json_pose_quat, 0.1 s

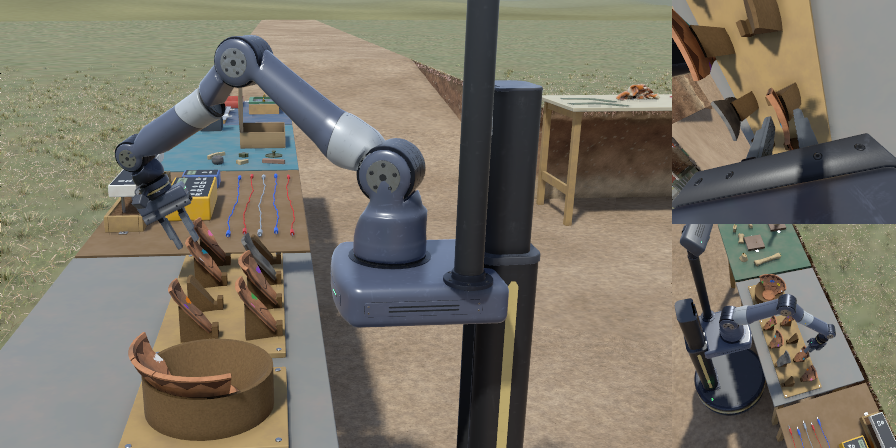R 489 -236 111, -44 -1 -90, 90 0 -44, 30. Base. Camera 278 1383 623, -8 -96 -29, -100 8 0
{"arm": {"position": [0.489, -0.236, 0.111], "rotation": [0.157, -0.688, -0.690, 0.161], "gripper": 0.030}, "base": [0.000, 0.000, 0.000]}

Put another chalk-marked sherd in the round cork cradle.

{"arm": {"position": [0.484, -0.237, 0.100]}}
